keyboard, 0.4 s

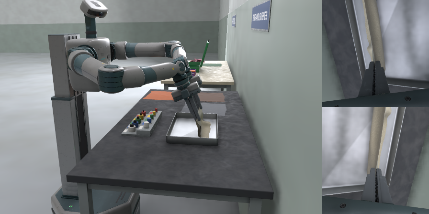R 169 432 1296, 39 92 -7, 90 -40 -16, 2. L 204 432 1494, 40 92 -7, -90 40 16, 2. Base. Camera 534, 0 28 96, 100 1 0

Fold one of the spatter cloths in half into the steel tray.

R> a30 f29 w6 k1 l5 x2 L> a29 f30 w5 k1 l4 x1
